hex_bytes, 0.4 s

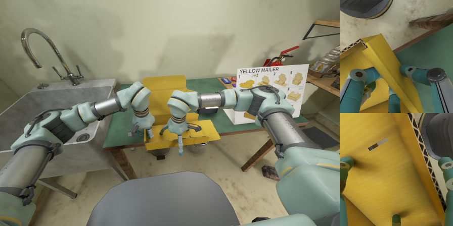R 34 509 353, -1 100 5, -76 2 -65, 142, tips 0 -83 146, 71 41 147, -72 42 146. L -113 485 355, 0 100 1, -99 0 -15, 4, tips 0 13 143, 8 -6 139, -2 -6 139. Base. Head -9 43. Camera 520, 0 69 72, 100 0 0

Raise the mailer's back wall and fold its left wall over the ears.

8008008008008008000E480080D7FF8008008008177F67FF80080A868800800800E518007D67E97E08107EB81A80C7E9800800800800800
